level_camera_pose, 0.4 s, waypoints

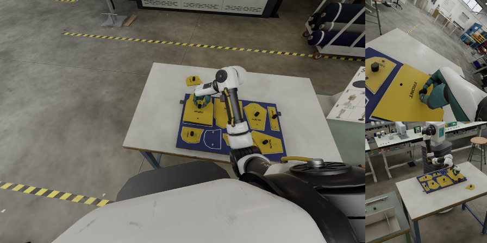R 86 581 423, -5 100 -6, -95 -3 30, 5, tips 16 32 125, 16 59 125, 7 45 63, -10 43 56, -22 42 51. Base. Camera 1489, 0 87 49, 100 0 0
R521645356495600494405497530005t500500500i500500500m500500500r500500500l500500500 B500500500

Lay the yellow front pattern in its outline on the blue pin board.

R522647356499600493404501528000t501510497i501492497m500499500r499500500l500499500
